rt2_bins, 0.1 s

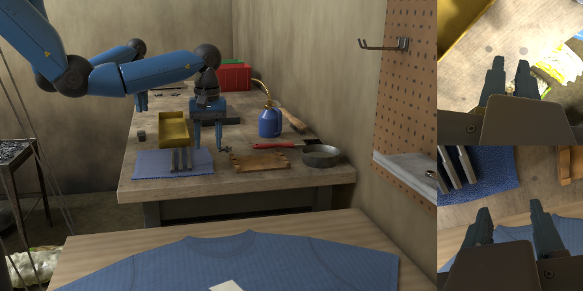R 592 -108 92, -2 0 -100, 100 -4 -2, 44. L 380 400 73, 0 -1 -100, -78 -62 0, 15. Base. Camera 519 -1140 450, 9 94 -33, 99 -11 -3

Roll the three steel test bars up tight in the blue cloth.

0 128 128 128 128 128 128 135 128 128 128 128 128 128 214 128 129 130
